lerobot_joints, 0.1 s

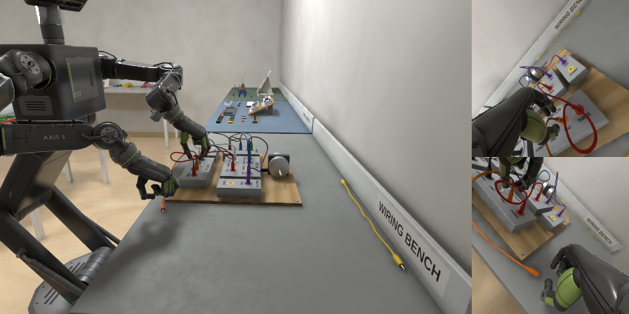R joints 24 71 -42 116 51 -48 28, 442 -307 32, 2 1 -100, 96 29 2, 11, tips 18 28 106, 18 65 108, 6 43 74, -10 40 66, -22 39 60. L joints 84 -1 -99 85 47 -86 88, 500 -83 86, 1 13 -99, -100 1 -1, 23, tips 15 -28 124, 24 -65 125, 6 -66 125, -10 -41 65, -21 -39 60. Torso joints 419. Base. Camera 695 -1005 407, -6 94 -33, 100 6 0
{"right_j1.pos": 24.3, "right_j2.pos": 71.4, "right_j3.pos": -41.9, "right_j4.pos": 116.1, "right_j5.pos": 50.7, "right_j6.pos": -48.3, "right_j7.pos": 28.3, "right_grip.pos": 11, "right_thumb_x.pos": 17.6, "right_thumb_y.pos": 28.4, "right_thumb_z.pos": 106.3, "right_index_x.pos": 17.6, "right_index_y.pos": 65.4, "right_index_z.pos": 107.8, "right_middle_x.pos": 6.3, "right_middle_y.pos": 43.5, "right_middle_z.pos": 74.5, "right_ring_x.pos": -9.8, "right_ring_y.pos": 40.1, "right_ring_z.pos": 65.8, "right_little_x.pos": -21.6, "right_little_y.pos": 38.9, "right_little_z.pos": 59.6, "left_j1.pos": 84.3, "left_j2.pos": -0.6, "left_j3.pos": -99.0, "left_j4.pos": 85.3, "left_j5.pos": 46.8, "left_j6.pos": -86.3, "left_j7.pos": 88.2, "left_grip.pos": 24, "left_thumb_x.pos": 14.9, "left_thumb_y.pos": -28.0, "left_thumb_z.pos": 124.2, "left_index_x.pos": 24.0, "left_index_y.pos": -65.3, "left_index_z.pos": 125.0, "left_middle_x.pos": 6.2, "left_middle_y.pos": -65.9, "left_middle_z.pos": 125.2, "left_ring_x.pos": -9.6, "left_ring_y.pos": -40.8, "left_ring_z.pos": 65.2, "left_little_x.pos": -21.4, "left_little_y.pos": -38.6, "left_little_z.pos": 59.6, "t1.pos": 419.3, "forward.pos": 0.0, "left.pos": 0.0, "turn_left.pos": 0.0}

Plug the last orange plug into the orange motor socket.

{"right_j1.pos": 24.8, "right_j2.pos": 70.4, "right_j3.pos": -42.3, "right_j4.pos": 116.3, "right_j5.pos": 49.1, "right_j6.pos": -50.4, "right_j7.pos": 28.6, "right_grip.pos": 12, "right_thumb_x.pos": 17.6, "right_thumb_y.pos": 28.2, "right_thumb_z.pos": 106.4, "right_index_x.pos": 17.2, "right_index_y.pos": 65.3, "right_index_z.pos": 108.2, "right_middle_x.pos": 6.2, "right_middle_y.pos": 43.5, "right_middle_z.pos": 74.6, "right_ring_x.pos": -9.8, "right_ring_y.pos": 40.2, "right_ring_z.pos": 65.8, "right_little_x.pos": -21.4, "right_little_y.pos": 38.9, "right_little_z.pos": 59.7, "left_j1.pos": 89.1, "left_j2.pos": -0.2, "left_j3.pos": -96.8, "left_j4.pos": 87.0, "left_j5.pos": 51.5, "left_j6.pos": -88.6, "left_j7.pos": 87.0, "left_grip.pos": 24, "left_thumb_x.pos": 14.8, "left_thumb_y.pos": -28.1, "left_thumb_z.pos": 124.2, "left_index_x.pos": 24.0, "left_index_y.pos": -65.2, "left_index_z.pos": 125.0, "left_middle_x.pos": 6.2, "left_middle_y.pos": -66.2, "left_middle_z.pos": 125.2, "left_ring_x.pos": -9.6, "left_ring_y.pos": -40.8, "left_ring_z.pos": 65.7, "left_little_x.pos": -20.8, "left_little_y.pos": -38.9, "left_little_z.pos": 59.5, "t1.pos": 412.0, "forward.pos": 0.0, "left.pos": 0.0, "turn_left.pos": 0.0}
